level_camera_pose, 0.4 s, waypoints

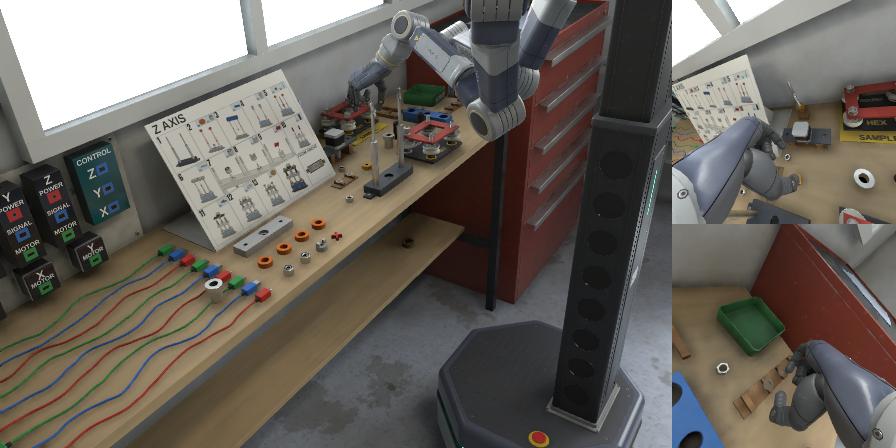R 307 645 1800, 0 100 -1, 24 1 97, 17, tips 17 24 106, 17 70 107, 7 43 74, -10 40 66, -22 39 59. L 35 536 1463, 2 98 17, 100 -1 -7, 26, tips 15 -18 124, 15 -76 125, 6 -43 73, -10 -42 63, -22 -41 57. Base. Camera 698, -4 51 86, 100 8 0
R577661700500600499524501597017t500500500i500500500m500500500r500500500l500500500 L509634616502598517600499493026t500500500i500500500m500500500r500500500l500500500 B500500500

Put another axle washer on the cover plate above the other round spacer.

R576663701500600500524500597018i500499501l500500499 L493637598506599516594500466027i501500500r500501501l501501502
